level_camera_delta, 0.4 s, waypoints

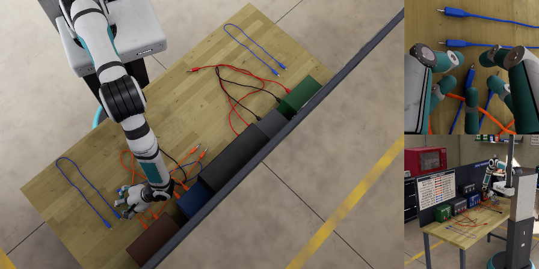R -254 1290 125, -65 74 -14, 2 20 98, 41, tips 0 -28 146, 27 -8 147, 16 23 146, -17 23 147, -27 -9 147. Base. Camera 1351, 4 95 31, 100 -4 0

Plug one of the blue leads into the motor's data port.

R487520519499511500499t500500501i500499500m500500500r500500500l500500500 B500500500
